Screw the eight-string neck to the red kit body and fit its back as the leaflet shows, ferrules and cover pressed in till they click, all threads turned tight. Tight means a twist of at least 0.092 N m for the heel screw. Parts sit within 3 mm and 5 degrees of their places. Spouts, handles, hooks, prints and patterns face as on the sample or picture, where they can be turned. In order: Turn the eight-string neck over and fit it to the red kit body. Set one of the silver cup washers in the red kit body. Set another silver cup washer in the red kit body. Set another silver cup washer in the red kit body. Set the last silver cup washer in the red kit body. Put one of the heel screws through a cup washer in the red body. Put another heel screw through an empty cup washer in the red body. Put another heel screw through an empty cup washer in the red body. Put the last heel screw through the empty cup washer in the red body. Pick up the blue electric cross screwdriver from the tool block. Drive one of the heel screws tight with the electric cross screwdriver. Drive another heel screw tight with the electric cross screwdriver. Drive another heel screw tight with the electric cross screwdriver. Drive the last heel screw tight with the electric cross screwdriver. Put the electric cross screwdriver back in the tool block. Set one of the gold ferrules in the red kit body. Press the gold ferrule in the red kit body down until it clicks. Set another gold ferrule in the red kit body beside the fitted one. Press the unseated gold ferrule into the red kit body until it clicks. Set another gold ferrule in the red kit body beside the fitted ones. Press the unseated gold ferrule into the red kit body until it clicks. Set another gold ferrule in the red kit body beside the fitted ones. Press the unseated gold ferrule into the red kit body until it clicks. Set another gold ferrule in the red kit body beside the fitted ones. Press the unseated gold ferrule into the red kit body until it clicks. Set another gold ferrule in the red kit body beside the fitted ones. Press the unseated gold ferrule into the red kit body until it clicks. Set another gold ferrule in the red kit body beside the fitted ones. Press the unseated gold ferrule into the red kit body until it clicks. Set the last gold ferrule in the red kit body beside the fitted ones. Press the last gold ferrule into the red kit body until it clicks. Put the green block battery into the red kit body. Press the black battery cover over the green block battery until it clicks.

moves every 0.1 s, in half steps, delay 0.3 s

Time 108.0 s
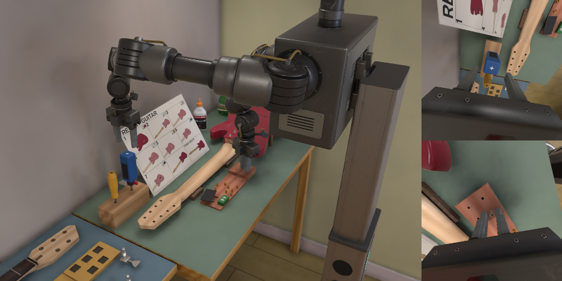C530 R531733589500600500562500422018e551635639 L425677545500600500585500448060e450586494

hold
hold
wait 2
R500490500
R500478500
R500462500
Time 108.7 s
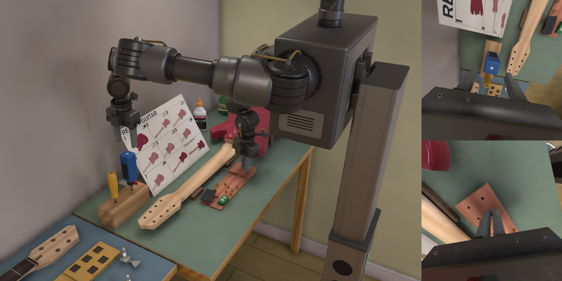C530 R531733589499600500562500422007e552635640 L425677545500600500585500448060e450586494

R499448501
R499434510501498499500
R499424524501494499500e491438525
R498430547499488499500
R496442569499484499500
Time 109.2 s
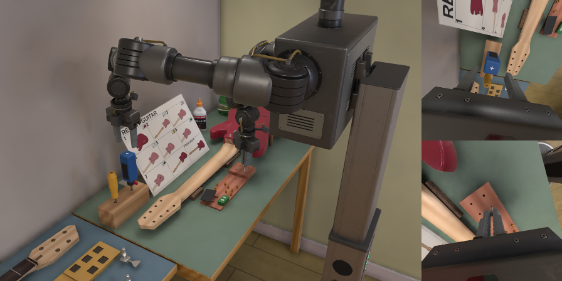C530 R531726589499600500562500422007e551631642 L425677545500600500585500448060e450586494

R494462593500482500500
R493476615500478500500
R491490624500476500500
R491496624500474500500e564466538
R491500607501478501500
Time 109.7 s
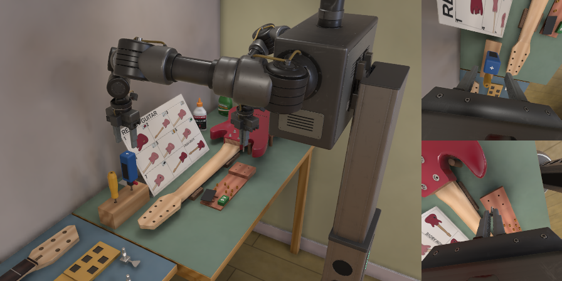C530 R530710603500600500570500429007e557616652 L424677545500600500585500448060e450586494

R493500589501482501500
R494500562503486500500
R498500541501490499500
R499500518
hold
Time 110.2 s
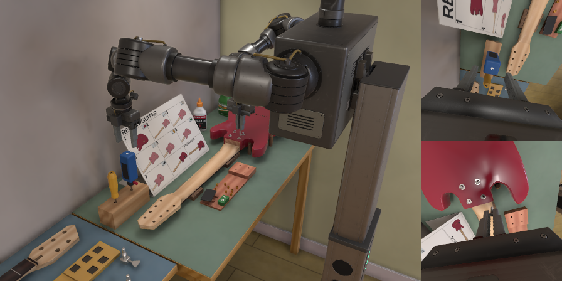C530 R528709632500600499583500444007e572608661 L425677546500600500585500448060e450586494

hold
hold
hold
hold
R501506501
R501512501
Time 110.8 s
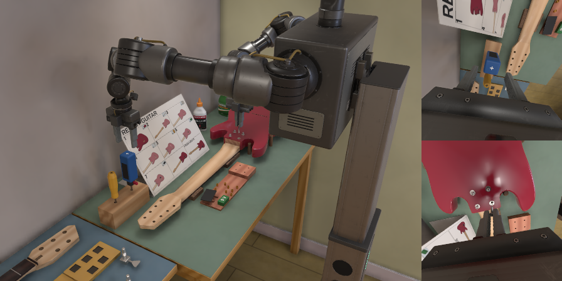C530 R528708638500600500585500448007e573608662 L425677545500600500585500448060e450586494

R501522499
R500526497
R500526500
R501522501
R500516500
R500510500
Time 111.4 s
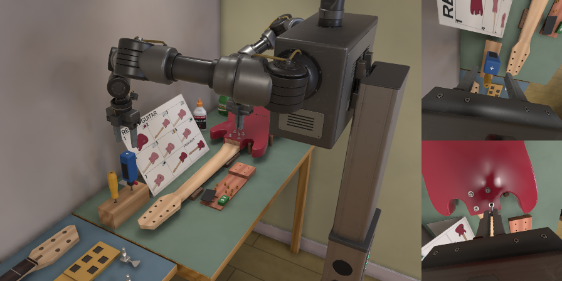C530 R528713638501600500585499448007e573610661 L425677546500600500585500448060e450586494

R500508500
R501506499
hold
hold
hold
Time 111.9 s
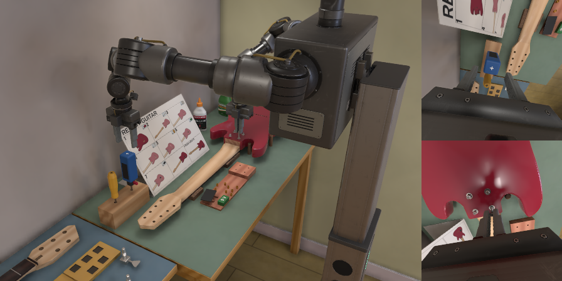C530 R528717638500600500585499448007e572613661 L425677546500600500585500448060e450586494

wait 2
R500504500
R500508500
R500516500
R500520500
R500520500
R500516500
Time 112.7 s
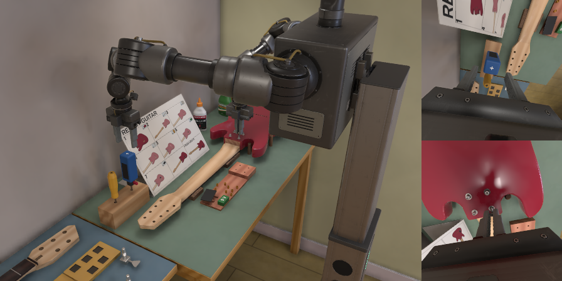C530 R528718638501600500585499448007e572614660 L425677545500600500585500448060e450586494

R501510499
R500504500
R500502500
R500500500500500500510
R500500500500500500508
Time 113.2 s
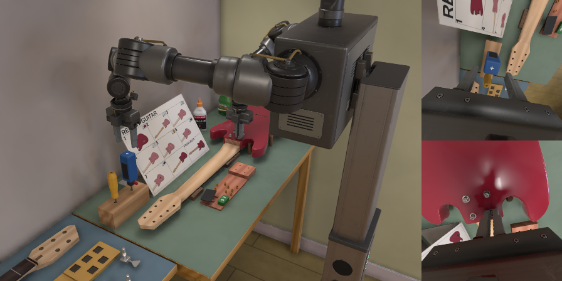C530 R528722638501600500585499448007e572616659 L425677546500600500585500448060e450586494

hold
hold
hold
hold
R500492500 L500508497
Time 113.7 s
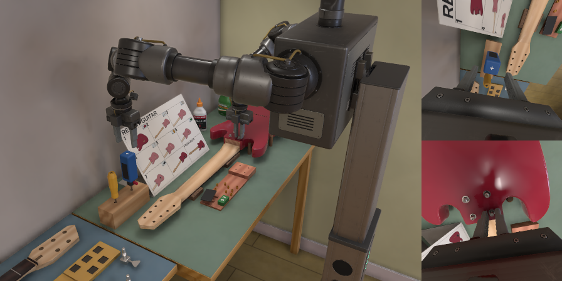C530 R528723638501600500585499448015e572617659 L425677545500600500585500448060e450586494

R500484500 L500520497
R501472499 L500536494
R506460497e508470511 L499550496
R510444496e511460514 L499564496
R517430494e520454517 L500572497
R527418493500500500500e531450520 L500572497
R533412490e532446518 L501564499
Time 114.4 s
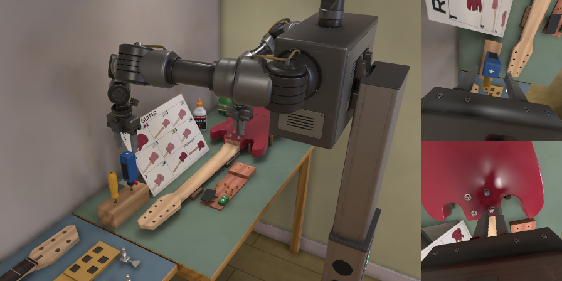C530 R528717638500600500585500448015e573613661 L424684545500600500585500448060e450590495

R540406489 L501552499
R542402486 L501540501
R545408486e534430511 L500526500e506514506
R542414486e530426507 L500514500e503508503
R535428487e527438504
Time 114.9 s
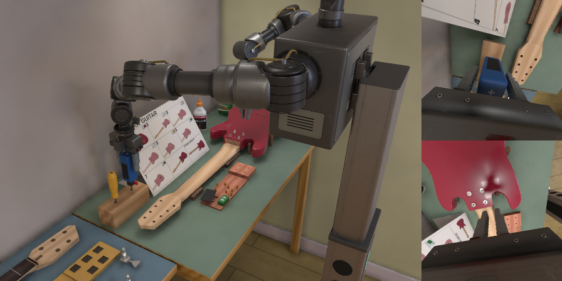C530 R535696636500600500585500448015e580600665 L424701544500600500585500448060e452602498

R527444490e521448501 L500502500500500500460
R520460494e513460499 L500500500500500500460
R513474496 L500500500500500500460
R507486499 L500498500500500500460
L500500500500500500460
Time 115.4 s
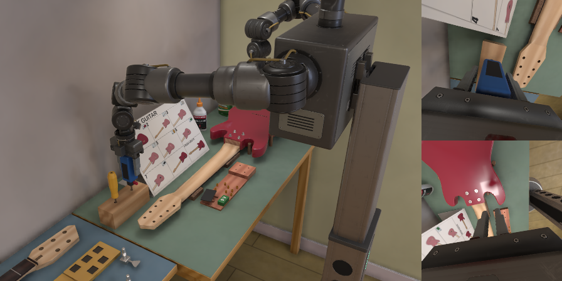C530 R545675632500600500585500448015e589584667 L424705544500600500585500448060e453605499

L501500499500500500490
L501500499500500500490
L501500499500500500490
hold
hold
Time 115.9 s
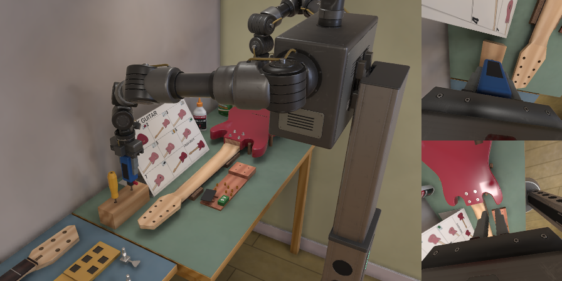C530 R547672632500600500585500448015e590580667 L424705545500600500585500448042e453605499

hold
L500496500
L500492500
L501480499
L501468499
L501454499
R501500499 L500440500
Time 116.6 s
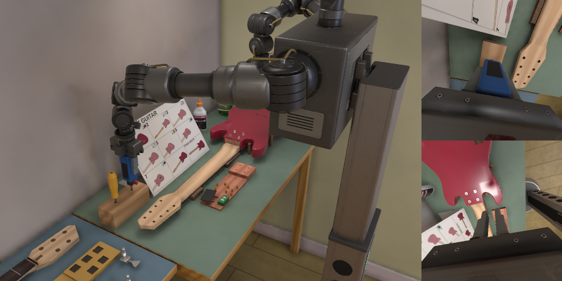C530 R546672632500600500585500448015e590580667 L424704544500600500585500448042e453604499

L501428499
L501422496
L509424489
L517428477
L527438459
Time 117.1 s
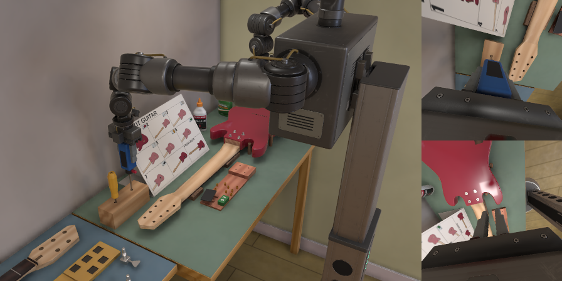C530 R547672632500600500585500448015e590581667 L424690544499600500585500448042e451596495

L535448445
L547460431500498497500e486462415
L557466418e492454412
L561472414e496456411
L561476417
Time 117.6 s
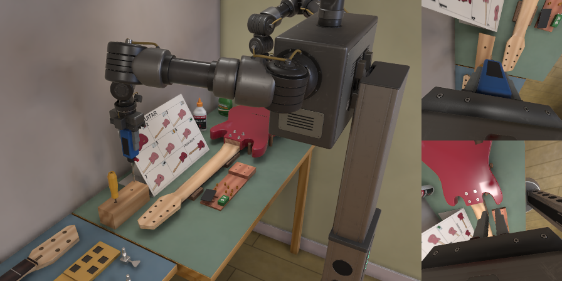C530 R547672632500600500585500448015e590581667 L431674535499600500585501448042e447584482

L553480428
L543484441
L528488458
L518492473500498500500
L510496487
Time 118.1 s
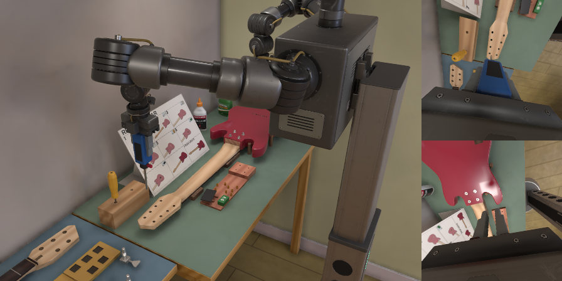C530 R547672632500600500585500448015e590581667 L445668515500600500586500449042e446576460

hold
hold
hold
hold
B500500499
B500500494
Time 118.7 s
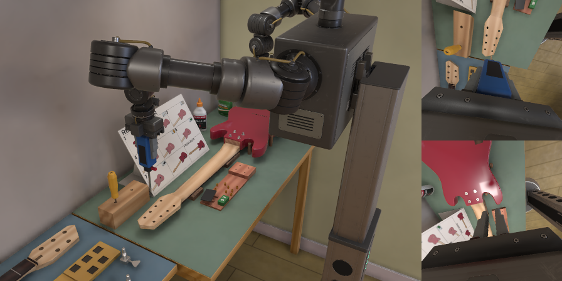C530 R547672632500600500585500448015e590581667 L448667510500600500586500449042e446575453

B500500483
B500500470
L503498506 B500500457
R504500504 B500500447
R506500502 L503496505 B500500439
R504500501 B500500432
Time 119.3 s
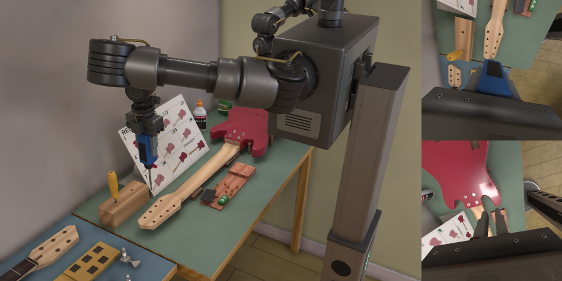C530 R552672633500600500583500444015e597581667 L448667516500600500584500446042e444575460

B500500426
R503500499 L501498498500502500500 B500500424
R503500499 L502498501 B500500424
L502498501500500500500 B500500425
B500500426
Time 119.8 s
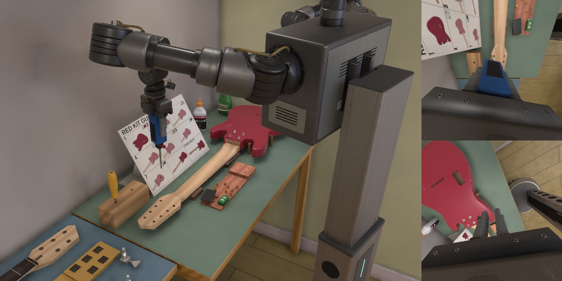C530 R583672639500600500567500426015e634581660 L454667549500600500569500427042e437575495

B500500432
B500500439
B500500449
B500500459
R496498499 B500500470
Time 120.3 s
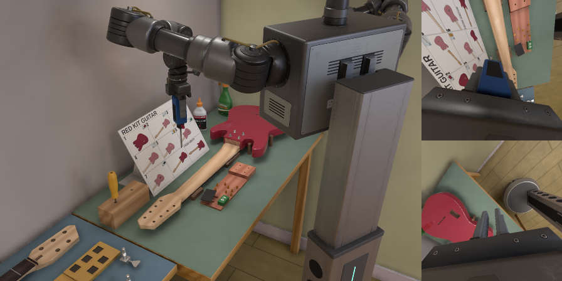C530 R619672635500600500545500410015e674581641 L470667584500600500546500411042e439575538

L496498496 B500500481
hold
R496500500
L498500498
hold
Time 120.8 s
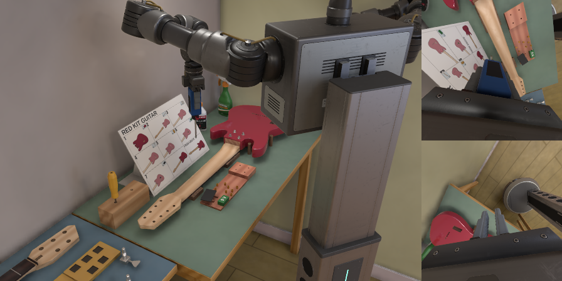C530 R636672629500600500532500405015e692581628 L482666600500600500533500405042e444575558

hold
hold
L509498511
L520500524
L535504541
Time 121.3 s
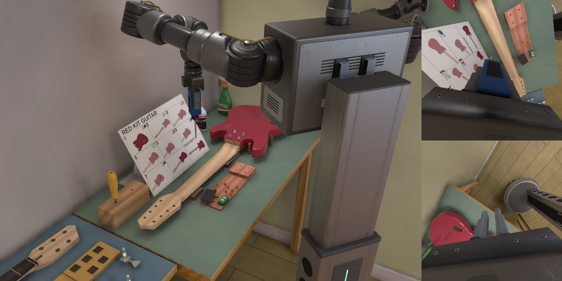C530 R635672629500600500531500405015e692581628 L482667599500600500533500405042e444575558

L549506558
L563508580
L576508593
L582508599e599508585
L584510601e606510579
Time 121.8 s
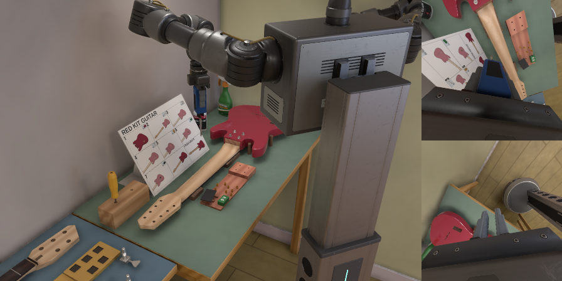C530 R635672629500600500531500405015e692581628 L488668607500600500533500405042e450576566

L578516597e610516572
L574522593
L565528582
L558536573
L543538556
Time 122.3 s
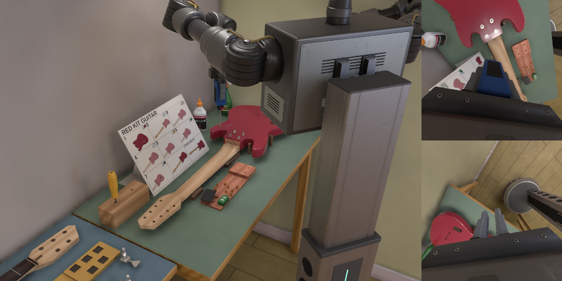C530 R636672629500600500531500405015e691581628 L509671633500600499533499405042e476579587

L533536541
L520528528
L511518517
L503508508
hold
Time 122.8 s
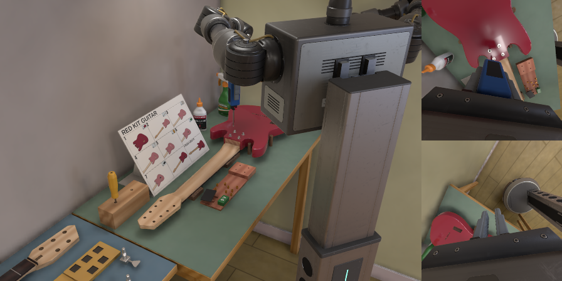C530 R636672630500600500531500405015e691581628 L523680650500600500533500405042e500589597

hold
hold
L498500498
L498504496
L496510496
L496512496
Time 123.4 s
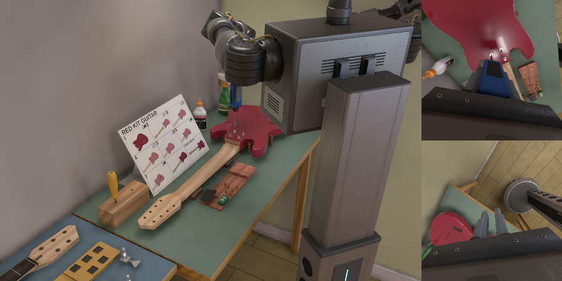C530 R636672629500600500531500405015e692581628 L524683652500600500533500405042e505592598

L496508498
L500504500
L500500500
hold
hold
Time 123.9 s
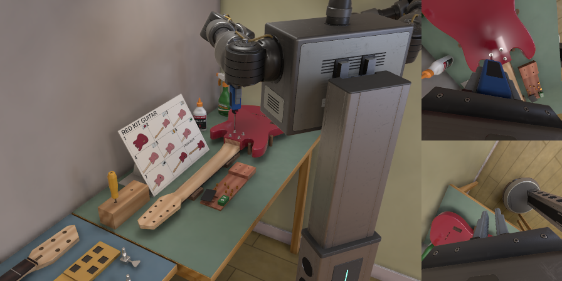C530 R636672629500600500531500405015e692581628 L523686652500600500533500405042e504593598

hold
L500502498
L500508498
L500512498
L498514498
L498516500
L498516500
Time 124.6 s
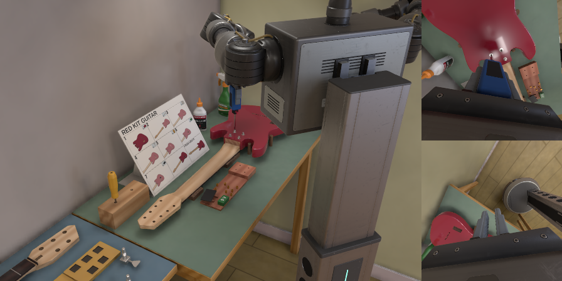C530 R636672629500600500531500405015e692581628 L524686652500600500533500405042e504593598

hold
hold
L500518500
hold
hold
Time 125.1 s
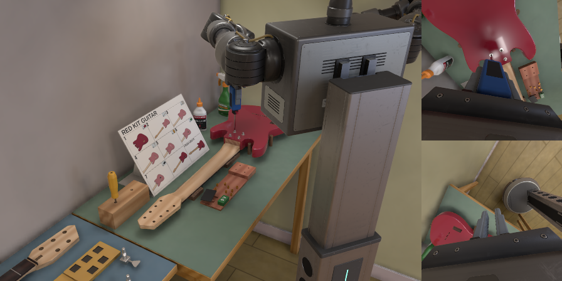C530 R636672629500600500531500405015e692581628 L524686652500600500533500406042e504594598

hold
L498516498
hold
L498516498
hold
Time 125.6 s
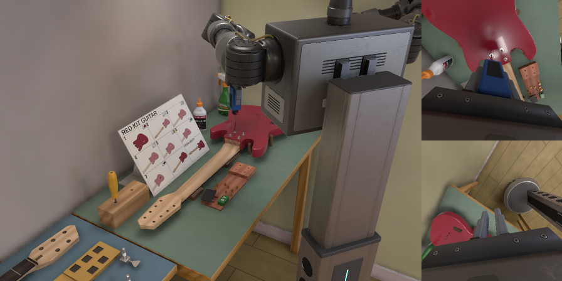C530 R636672629500600500531500405015e692581628 L524687652500600500533500406042e505594598

L500516500
L500516500
hold
L498516498
L498516498
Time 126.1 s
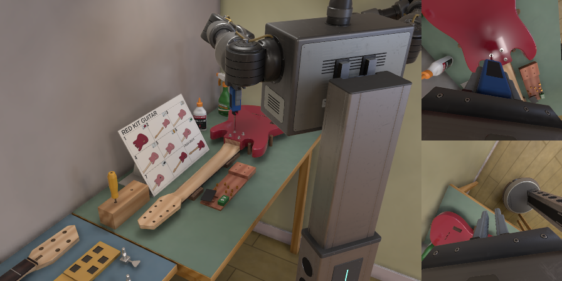C530 R636672629500600500531500405015e692581628 L524687652500600500533500406042e504595598

L498516498
hold
L500516500
L500518500
hold
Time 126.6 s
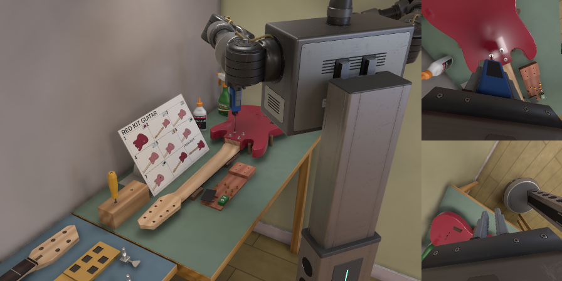C530 R636672629500600500531500405015e692581628 L524688652500600501533500406042e504595598

hold
hold
L498516498
hold
L498516500
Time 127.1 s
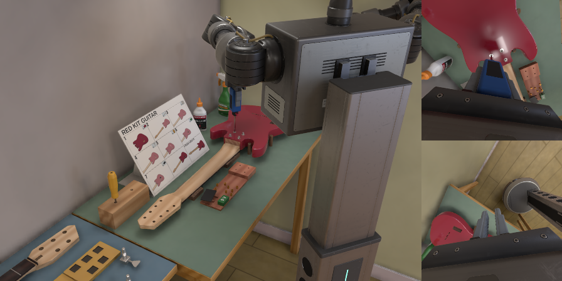C530 R636672629500600500531500405015e692581628 L524688652500600500533500406042e505596598

hold
L498518500
hold
hold
hold
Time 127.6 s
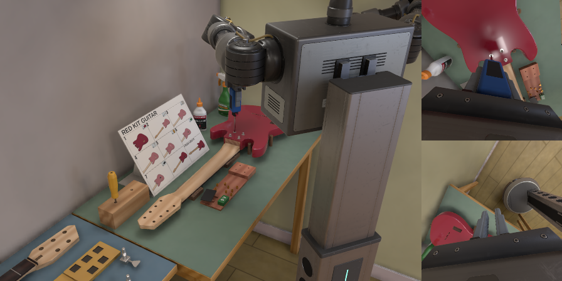C530 R636672629500600500531500405015e692581628 L524688652500600501533500406042e505596598

hold
hold
L500508502500500500500
L500512500500500502500
L500508498498498502500
L500500498500496500500
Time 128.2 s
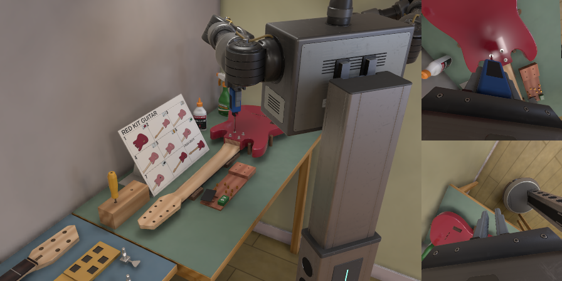C530 R636672629500600500531500405015e692581628 L524688652500600500534500406042e505596598

L500488498500496500500
L502476496
L511468491
L523472484498502500500
L534482479498506500500
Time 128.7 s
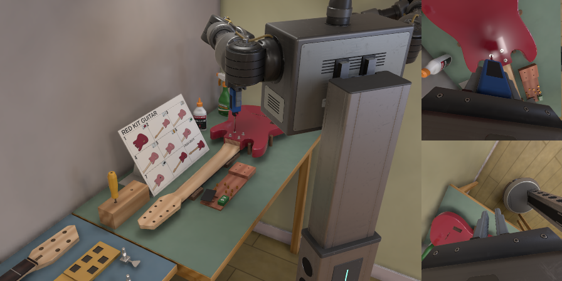C530 R636672629500600500531500405015e692581628 L524688652500600500537500407042e504595598

L540492475500508500500
L532498479500506500500
L519500486500504500500
L511500493
L504500496500502500500
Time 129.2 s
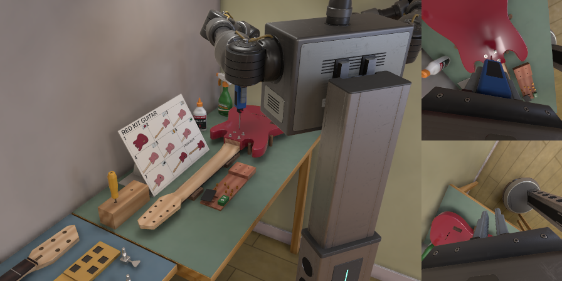C530 R636672629500600500531500405015e692581628 L530683648500600500534500406042e503591598

hold
hold
L500498500
hold
hold
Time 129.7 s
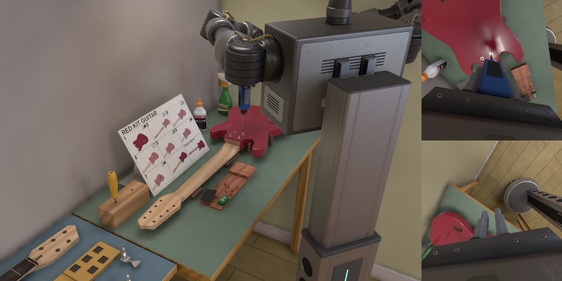C530 R636672629500600500531500405015e692581628 L533683646500600500532500405042e503591598

L500502500
L500506500
L502510502
L502510502
L500508500
L500504500
hold
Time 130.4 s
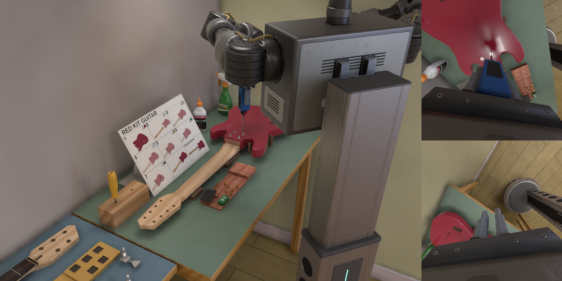C530 R636672629500600500531500405015e692581628 L533684646500600500531500405042e504592598

hold
hold
hold
L500504500
L500510500
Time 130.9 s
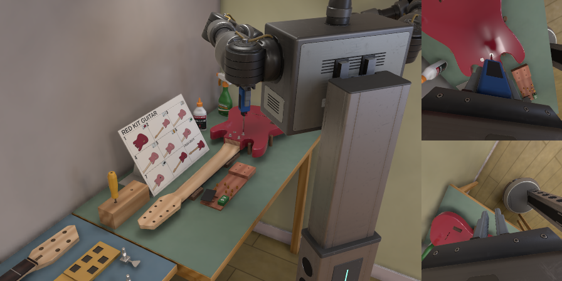C530 R636672629500600500531500405015e692581628 L533686646500600500531500405042e505593598

L500512498
L498514498
L498516500
hold
hold
L498516500
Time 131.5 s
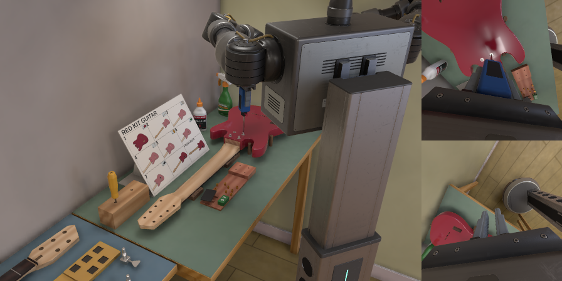C530 R636672629500600500531500405015e692581628 L533686646499600500532500405042e505593598

hold
L498516500
hold
L500516500
hold
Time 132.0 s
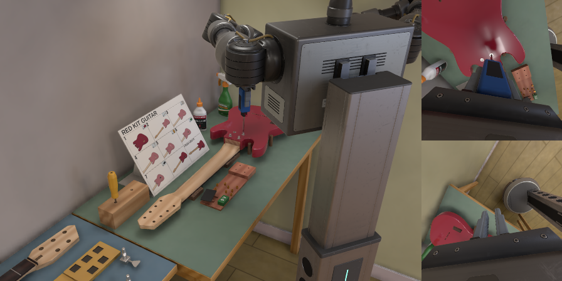C530 R636672629500600500531500405015e692581628 L533686646500600500532500405042e505594598

L500516500
hold
L498516500
hold
L498516500
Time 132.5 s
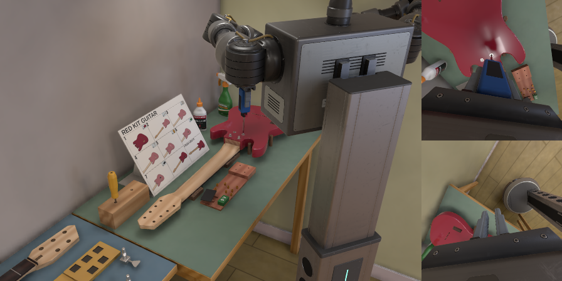C530 R636672629500600500531500405015e692581628 L533687646499600500532500405042e505594598

hold
L498516500
hold
L498516500
hold
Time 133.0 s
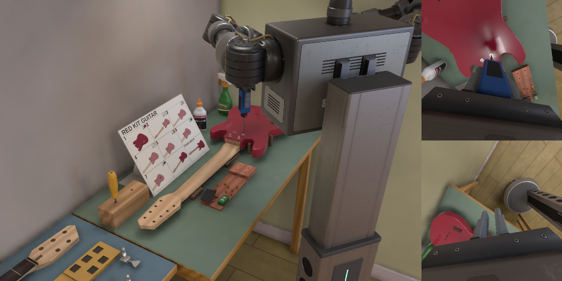C530 R636672629500600500531500405015e692581628 L533687646500600500532500405042e505595598

L500516500
hold
L498516500
L498516500
hold
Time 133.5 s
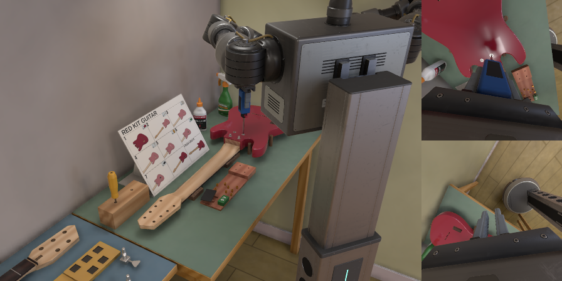C530 R636672629500600500531500405015e692581628 L533688646499600500532500405042e505595598

L498516500
hold
L500514500
L500516500
hold
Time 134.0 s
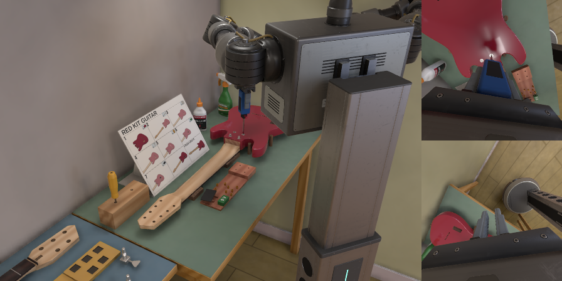C530 R636672629500600500531500405015e692581628 L533688646500600500532500405042e505595598

hold
hold
hold
hold
L498506502500500500500
